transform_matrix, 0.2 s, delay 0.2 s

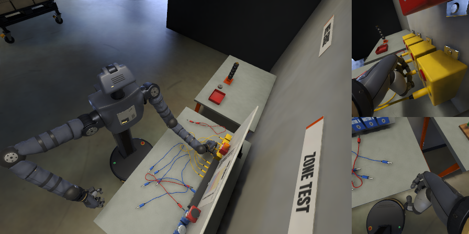R 358 -376 139, -18 59 -79, 84 -32 -43, 13, tips 17 27 107, 17 67 107, 7 44 74, -10 40 66, -21 39 59. L 613 479 50, 33 33 -88, 23 -94 -26, 0, tips 16 -39 105, 18 -61 107, 6 -45 63, -10 -43 56, -22 -42 51. Base. Camera 711 -250 1311, -36 45 -82, 67 73 11
right matrix: 0.509 0.842 -0.179 0.358 0.742 -0.323 0.588 -0.376 0.437 -0.432 -0.789 0.139; gripper: 0.013; thumb: 0.017 0.027 0.107; index: 0.017 0.067 0.107; middle: 0.007 0.044 0.074; ring: -0.010 0.040 0.066; little: -0.021 0.039 0.059
left matrix: 0.914 0.228 0.334 0.613 0.114 -0.938 0.328 0.479 0.389 -0.261 -0.884 0.050; gripper: 0.000; thumb: 0.016 -0.039 0.105; index: 0.018 -0.061 0.107; middle: 0.006 -0.045 0.063; ring: -0.010 -0.043 0.056; little: -0.022 -0.042 0.051
base: 0.000 0.000 0.000

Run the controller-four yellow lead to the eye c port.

right matrix: 0.510 0.841 -0.181 0.359 0.742 -0.323 0.587 -0.376 0.436 -0.433 -0.789 0.138; gripper: 0.014; index: 0.017 0.067 0.108
left matrix: 0.914 0.224 0.340 0.624 0.109 -0.939 0.325 0.479 0.392 -0.260 -0.883 0.050; thumb: 0.021 -0.055 0.096; index: 0.022 -0.045 0.097; ring: -0.010 -0.044 0.055; little: -0.021 -0.041 0.051
